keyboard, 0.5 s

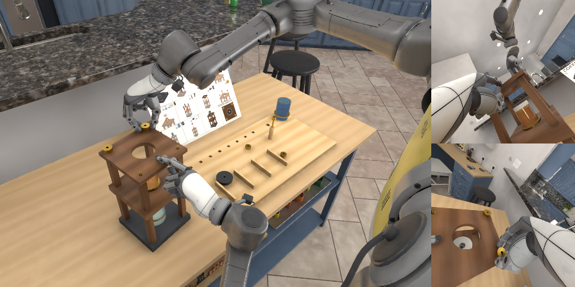R -181 514 675, 2 100 1, -100 2 -6, 20, tips 15 32 135, 26 69 136, 7 69 136, -11 43 71. L -106 585 524, -75 49 44, 42 87 -24, 0, tips 27 -85 102, 31 -119 131, 5 -44 70, -11 -40 63. Base. Camera 836, 2 65 76, 100 -2 0

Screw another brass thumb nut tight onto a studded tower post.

R> a1 f1 e2 x20 thumb 3 30 -13 index -3 -14 -5 middle -1 -11 -6 ring 0 0 -3
